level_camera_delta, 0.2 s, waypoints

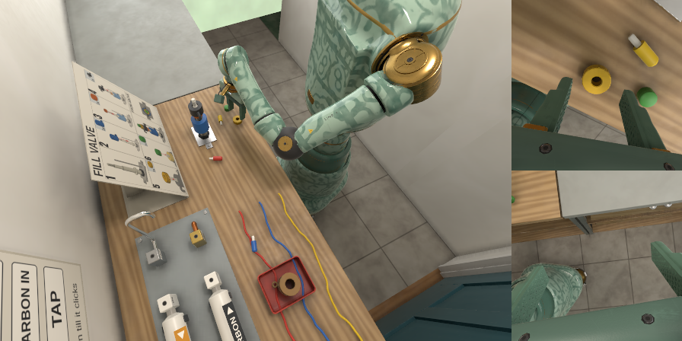R -29 431 982, -39 90 -19, -50 -4 86, 110. L -67 668 599, -2 100 0, -70 -2 72, 52. Base. Camera 725, 0 88 47, 100 -1 0

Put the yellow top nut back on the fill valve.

R500500500 L501502502501498499500 B500500500
